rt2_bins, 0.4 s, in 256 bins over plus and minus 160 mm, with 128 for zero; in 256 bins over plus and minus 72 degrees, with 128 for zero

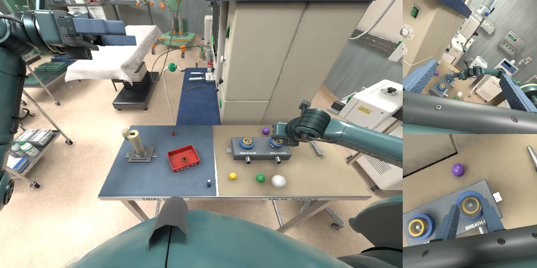R 463 -373 101, 52 -20 -83, -33 -94 1, 39. L 501 90 448, 6 -100 -7, -92 -9 39, 110. Base. Head -9 46. Camera 109 -12 537, 69 -10 -72, -15 -99 0

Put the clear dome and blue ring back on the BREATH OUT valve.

0 134 126 125 133 143 128 174 128 128 128 128 128 128 0 128 128 128 128 128
